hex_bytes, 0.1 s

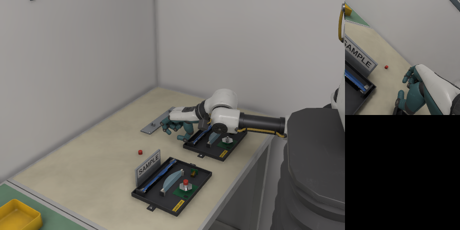R -3 627 985, -27 95 18, -87 -32 38, 11, tips 18 28 106, 18 65 108, 6 43 74, -10 40 66, -22 39 60. Base. Camera 1477, -1 48 88, 100 1 0

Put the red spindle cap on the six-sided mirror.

86B8A084781B81E763E3E800800800800800800800800800800800800800800800800800800
